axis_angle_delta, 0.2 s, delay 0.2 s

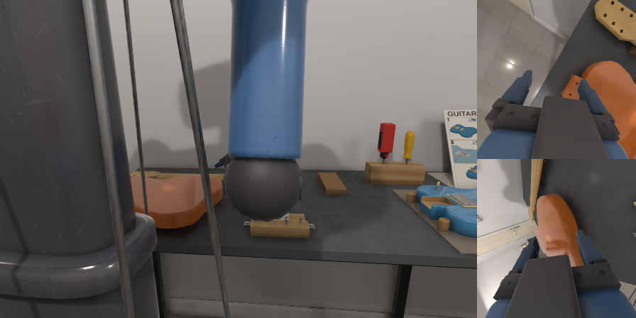R 397 -77 118, 49 68 -55, -31 -45 -84, 76. L 388 402 133, 39 14 -91, 38 -93 1, 94. Base. Camera -363 -227 391, 95 14 -27, 14 -99 -2

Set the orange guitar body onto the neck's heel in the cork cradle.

right position: -0.9 1.4 -2.7; rotation: 0.18 -0.02 0.98 14.3
left position: 0.0 0.0 0.0; rotation: 0.38 0.15 -0.91 51.2
base: 0.0 0.0 0.0
